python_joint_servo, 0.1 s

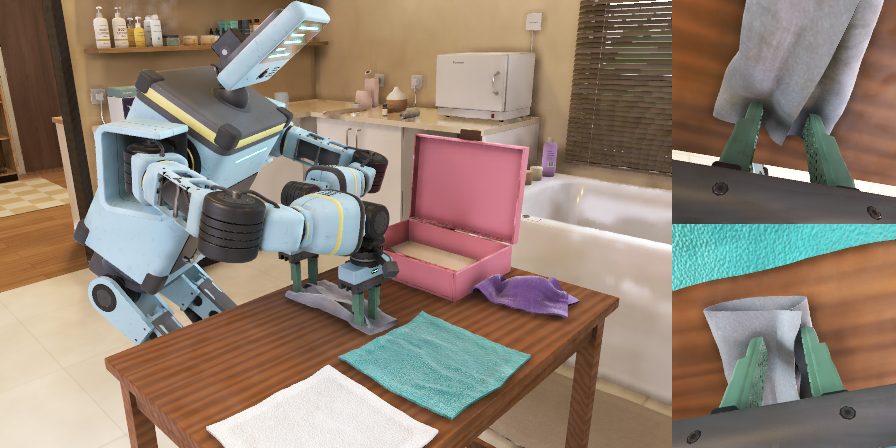R joints 116 41 -98 106 -98 80 -85, 497 -184 745, -1 -1 -100, -49 -87 1, 30. L joints 106 2 -93 111 73 -92 80, 321 -65 745, -1 0 -100, -50 -87 0, 36. Torso joints 316. Base. Camera 754 -1196 1287, -28 91 -31, 96 29 -3
right.servo_j([2.032, 0.707, -1.713, 1.842, -1.712, 1.394, -1.477])
right.gripper.move(0.030)
left.servo_j([1.850, 0.037, -1.632, 1.943, 1.274, -1.609, 1.389])
left.gripper.move(0.036)
torso.move(0.316)
base.move(0.000, 0.000, 0.000)

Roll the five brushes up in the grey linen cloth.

right.gripper.move(0.039)
